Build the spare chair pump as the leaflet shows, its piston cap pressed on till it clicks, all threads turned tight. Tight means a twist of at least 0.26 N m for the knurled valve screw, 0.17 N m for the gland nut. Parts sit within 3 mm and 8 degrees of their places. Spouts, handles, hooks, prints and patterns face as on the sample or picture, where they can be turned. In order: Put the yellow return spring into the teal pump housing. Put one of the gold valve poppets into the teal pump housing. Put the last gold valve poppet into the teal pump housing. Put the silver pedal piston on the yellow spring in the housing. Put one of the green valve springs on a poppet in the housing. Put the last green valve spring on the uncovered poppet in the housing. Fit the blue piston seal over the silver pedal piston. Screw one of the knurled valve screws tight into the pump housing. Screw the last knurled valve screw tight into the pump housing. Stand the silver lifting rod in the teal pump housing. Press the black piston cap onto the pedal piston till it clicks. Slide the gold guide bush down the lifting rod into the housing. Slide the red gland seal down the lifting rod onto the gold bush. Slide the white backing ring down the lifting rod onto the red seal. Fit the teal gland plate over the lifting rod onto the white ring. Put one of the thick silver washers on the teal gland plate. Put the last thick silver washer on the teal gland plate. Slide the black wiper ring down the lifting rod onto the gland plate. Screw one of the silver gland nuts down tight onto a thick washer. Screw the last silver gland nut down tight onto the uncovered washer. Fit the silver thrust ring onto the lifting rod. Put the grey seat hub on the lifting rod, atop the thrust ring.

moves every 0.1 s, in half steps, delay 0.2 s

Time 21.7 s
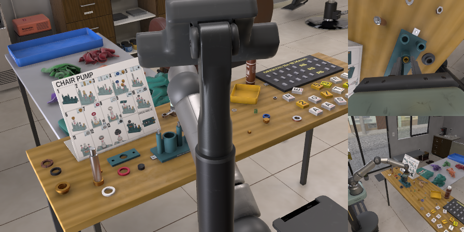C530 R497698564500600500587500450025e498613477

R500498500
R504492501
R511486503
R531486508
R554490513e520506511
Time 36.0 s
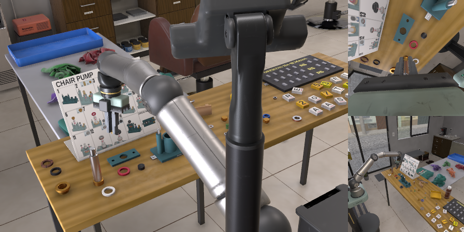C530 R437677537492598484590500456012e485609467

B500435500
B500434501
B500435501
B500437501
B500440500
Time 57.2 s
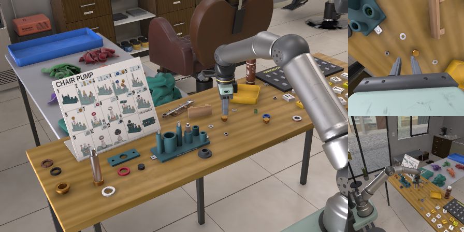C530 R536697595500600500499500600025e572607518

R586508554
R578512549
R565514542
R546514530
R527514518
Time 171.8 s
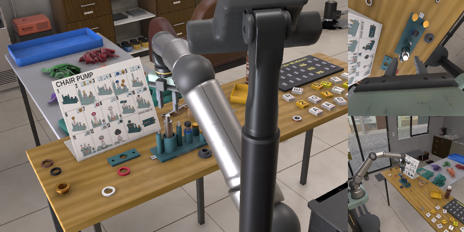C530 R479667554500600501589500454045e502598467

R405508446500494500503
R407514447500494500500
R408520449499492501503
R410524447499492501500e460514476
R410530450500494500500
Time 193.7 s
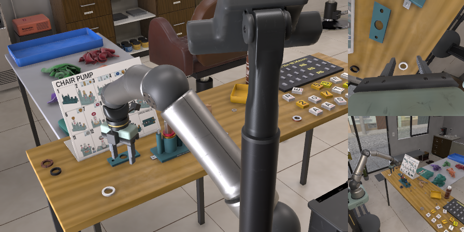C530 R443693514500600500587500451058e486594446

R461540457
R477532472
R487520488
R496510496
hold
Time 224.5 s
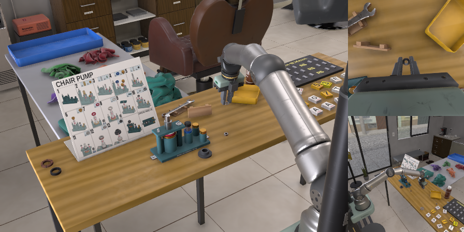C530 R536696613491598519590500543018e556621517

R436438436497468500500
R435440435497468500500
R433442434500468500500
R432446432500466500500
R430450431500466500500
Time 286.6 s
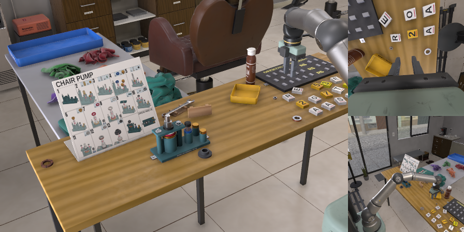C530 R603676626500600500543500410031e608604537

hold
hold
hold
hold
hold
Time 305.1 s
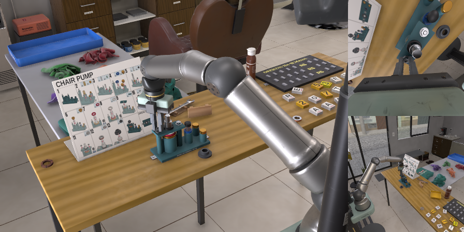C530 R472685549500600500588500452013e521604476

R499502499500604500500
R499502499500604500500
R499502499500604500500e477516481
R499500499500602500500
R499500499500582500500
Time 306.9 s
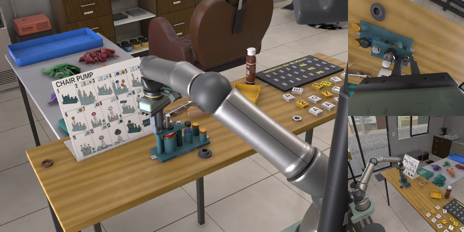C530 R471685548500600500444500417020e512610469

R501494501500478500500
R500498500500454500500
R500500500500426500500
R500500500500406500500
R500500500500398500500
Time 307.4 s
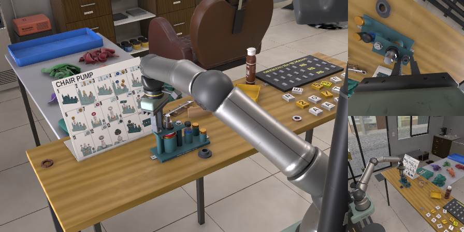C530 R471684548500600500459500409020e514609470

R500498500500394500500
R500500500500394500500e516490512
R500500500500394500500
R500500500500396500500
R500500500500396500500
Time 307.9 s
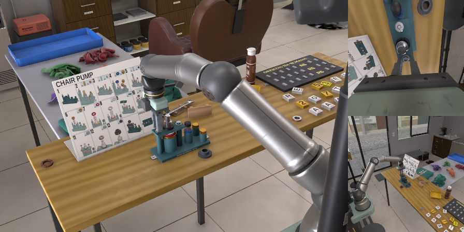C530 R471684548500600501552501414020e519605473

R499500501500394500500
R500498500500394500500
R500500500500396500500
R500502500500396500500
R500500500500394500500e513498512
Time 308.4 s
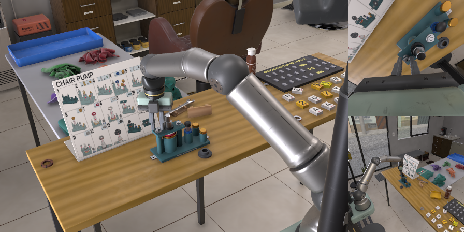C530 R471684548499600500600501498020e524603478

R500498500500394500500
R499500499500394500500
R501500501501396499500
R501500501501396499500
R500500500500394500500
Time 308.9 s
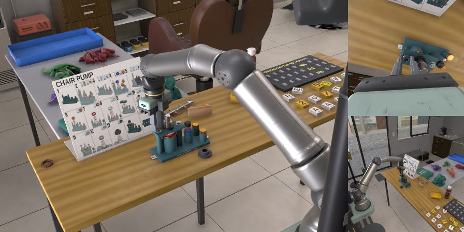C530 R471684548499600500555501584020e529602482

R500502500500394500500
R500500500500396500500
R500500500500396500500
R500500500500394500500
R500502500500394500500
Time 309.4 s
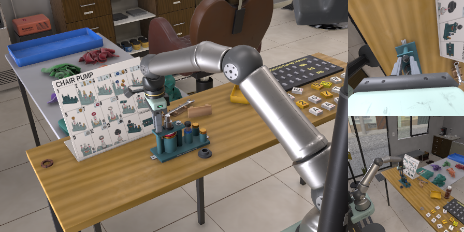C530 R471684548500600500459500591020e534601487

R500500500500400500500
R500500500500418500500
R500500500500440500500e503500503
R500504500500468500500
R499508499
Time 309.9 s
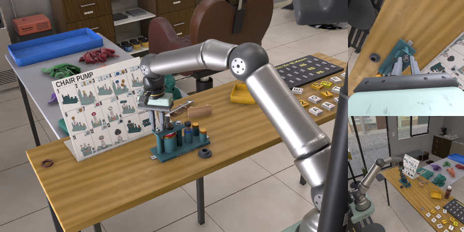C530 R471684549500600500402500521020e538602492

hold
hold
R500500500500500500480
R500500500
hold
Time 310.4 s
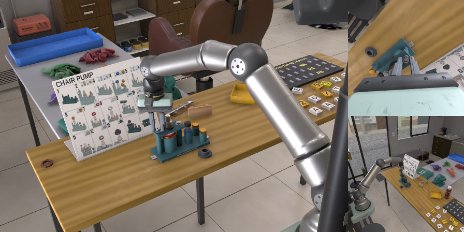C530 R471685548500600500400500507020e538602492

hold
R500500500500504500500
R500500500500522500500
R500500500500546500500
R500500500500574500500
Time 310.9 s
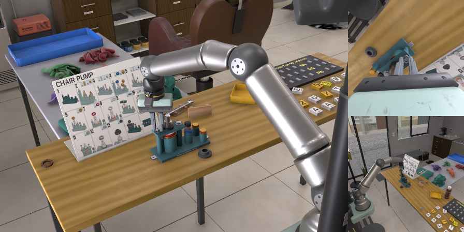C530 R471685549500600500400500508013e538602492

R500500500500596500500
R500500500500604500500
R500500500500604500500
R500500500500604500500
R500500500500606500500
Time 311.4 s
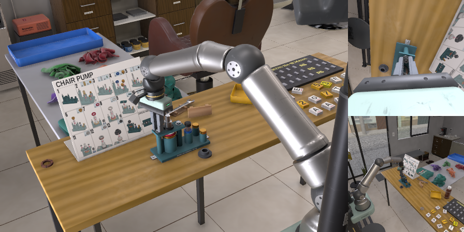C530 R471685549500600500431500573013e535602488

R500500500500606500500
R500500500500604500500
R500500500500604500500
R500500500500606500500
R500500500500606500500
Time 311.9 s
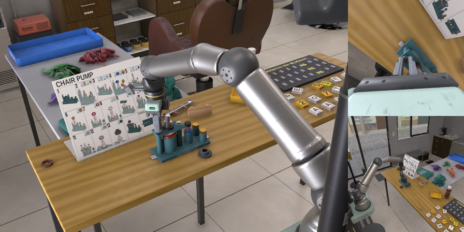C530 R471685549500600500524500597013e530602484

R500500500500606500500
R500500500500604500500e478506479
R500500500500604500500
R500500500501606501500
R500500500501606501500
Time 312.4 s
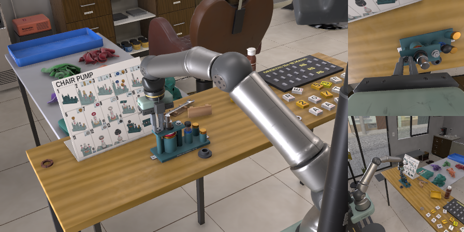C530 R471685549500600500595500532013e525603479

R500500500500606500500
R500500500500604500500
R500500500500604500500
R500500500500606500500
R500500500501606501500e477512481
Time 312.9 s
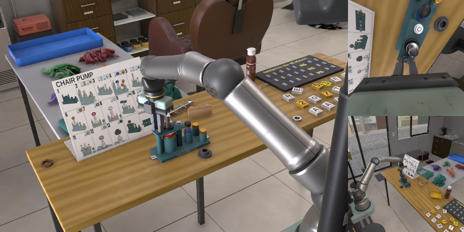C530 R471685549500600500577500437013e520605475

R500500500501604501500
R500500500500604500500
R500500500500602500500
R499500499501584501500
R499500499500560500500
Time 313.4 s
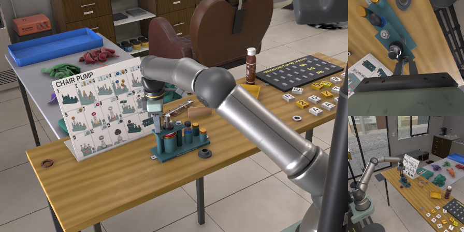C530 R472685549500600500488500401013e514608471

R499500499500532500500
hold
hold
R500500500500498500510
R500500500500498500507
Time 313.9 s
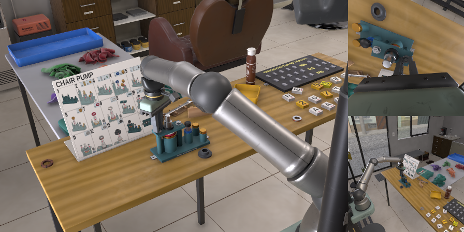C530 R472685549500600500443500418013e512610469

hold
hold
R500498500
R500494500
R500492500500496500500
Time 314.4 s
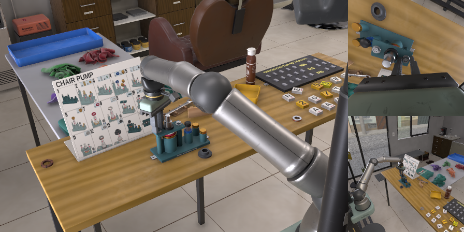C530 R471685548500600500444500417020e512610469

R500494500500478500500
R500498500500454500500
R500500500500428500500
R500500500500406500500
R500500500500396500500e514490511
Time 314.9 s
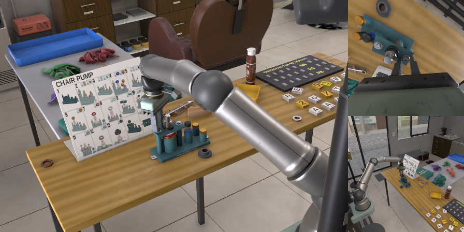C530 R471684548500600500460500408020e514609470

R500500500500394500500
R500500500500396500500
R501500501500396500500
R500500500500394500500
R500500500500394500500
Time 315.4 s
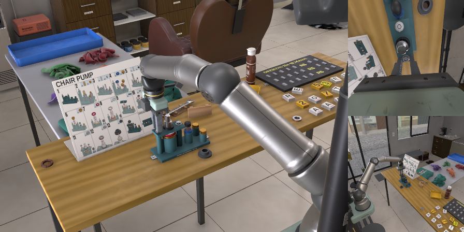C530 R471684548500600501552501414020e518606473

R500500500500396500500
R500500500500394500500
R500500500500394500500
R500500500500396500500e513496512
R500500500500396500500
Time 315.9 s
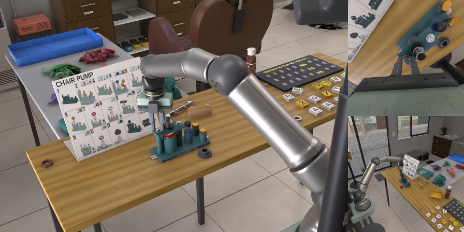C530 R471684549499600500600501498020e524603478

R500500500501394499500
R500500500501394499500
R500500500500396500500
R500500500500396500500
R500500500500394500500
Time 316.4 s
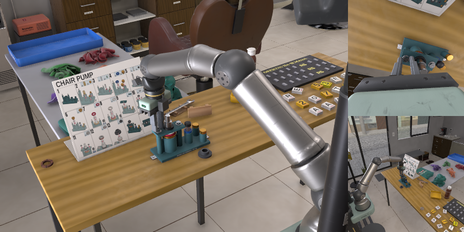C530 R471684548500600500555500584020e528602482

R499500499500394500500
R500500500500396500500
R500500500500396500500
R500500500500394500500
R500500500501394499500e510502512
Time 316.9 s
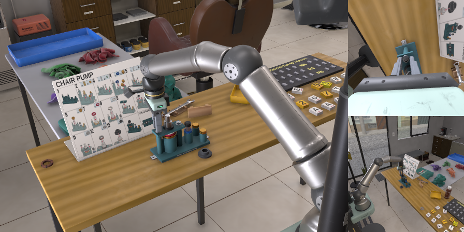C530 R471684548499600500459500591020e534601487

R500500500501398499500
R500500500500418500500
R501502501500442500500
R500506500500468500500
R499508499
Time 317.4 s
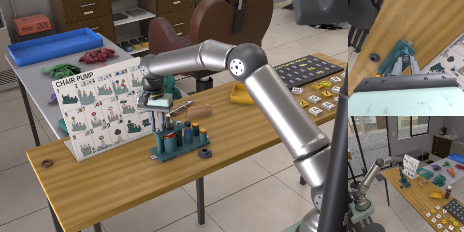C530 R471684549500600500402500521020e537602491

R501506501
hold
R500500500500500500500
R500500500500500500480
hold
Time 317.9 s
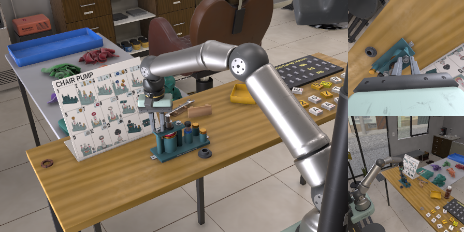C530 R471685549500600500400500507020e538602492

hold
hold
R499500499500504500500
R499500499500522500500
R500500500500546500500
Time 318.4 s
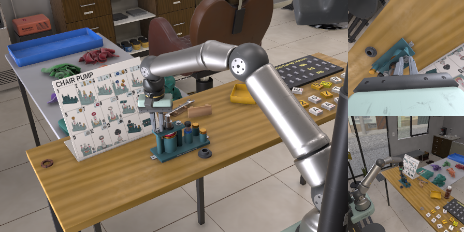C530 R471685549500600500400500508013e538602492

R500500500500574500500
R500500500500594500500
R499500499500602500500
R499500499500604500500
R499500499499606501500
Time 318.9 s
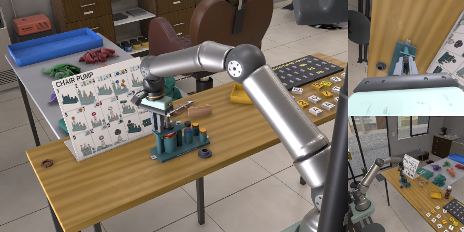C530 R472685549500600500424500565013e536602489

R500500500499606501500
R500500500500606500500e478500479
R499500499500604500500
R499500499500604500500
R499500499500606500500
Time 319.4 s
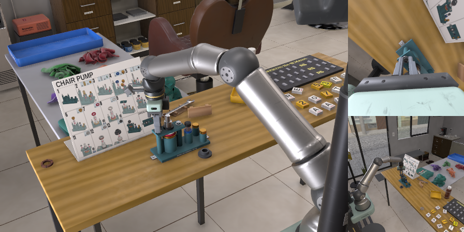C530 R472685549500600500514500599013e531602485

R500500500500606500500
R500500500500604500500
R500500500500604500500
R500500500500606500500
R500500500501606501500e478508479
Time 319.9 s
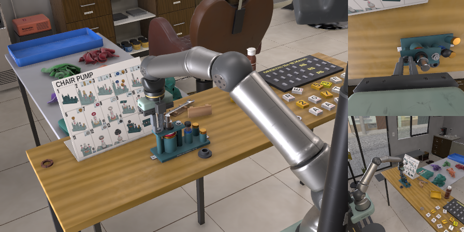C530 R472685548500600500591500541013e526603480

R500500500501604501500
R500500500500606500500
R500500500500606500500
R500500500500606500500
R500500500500604500500
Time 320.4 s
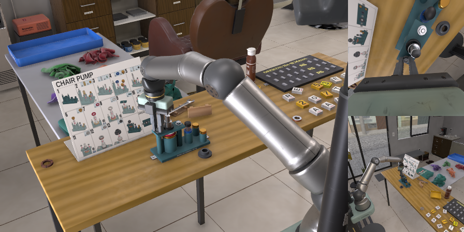C530 R471685549500600500583500445013e521605475

R500500500500604500500
R500500500500606500500
R500500500500606500500e477516481
R500500500500602500500
R500500500500582500500
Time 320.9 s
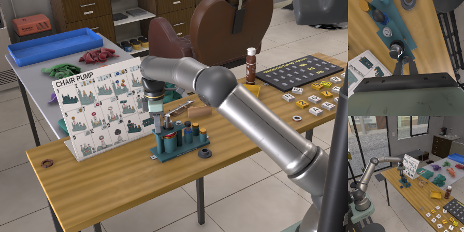C530 R471686549500600500498500400013e516608472

R500500500500558500500
R499500499500532500500
hold
hold
R500500500500500500510
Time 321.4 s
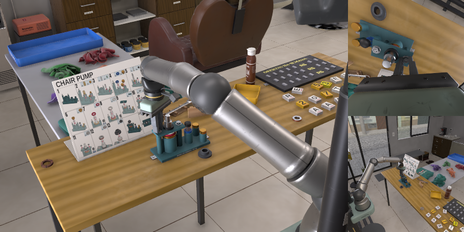C530 R471686549500600500444500417013e512611469

R500500500500500500507
R500498500
R500494500
R500490500500496500500
R500492500500474500500
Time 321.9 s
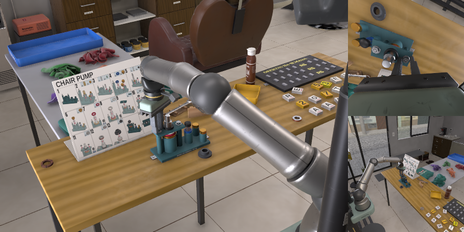C530 R471685548500600500444500417020e512611469

R500498500500448500500
R501500501500422500500
R500500500500402500500
R500500500500394500500
R500500500500392500500
